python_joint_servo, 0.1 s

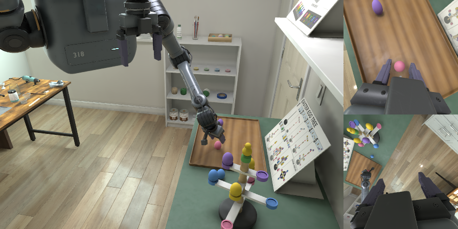R joints 149 3 -108 112 -50 49 -153, 316 55 601, 0 0 -100, 0 -100 0, 94. L joints -38 38 -3 104 -3 -81 132, 167 517 71, -16 55 -82, 96 28 0, 50. Torso joints 766. Base. Camera 990 -249 816, -75 45 -48, 52 85 -1
right.servo_j([2.606, 0.060, -1.884, 1.955, -0.872, 0.856, -2.666])
right.gripper.move(0.094)
left.servo_j([-0.661, 0.665, -0.050, 1.809, -0.061, -1.422, 2.301])
left.gripper.move(0.050)
torso.move(0.766)
base.move(0.000, 0.000, 0.000)

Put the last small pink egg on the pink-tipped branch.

right.servo_j([2.608, 0.061, -1.884, 1.954, -0.872, 0.859, -2.667])
left.servo_j([-0.611, 0.691, -0.111, 1.719, -0.125, -1.365, 2.403])
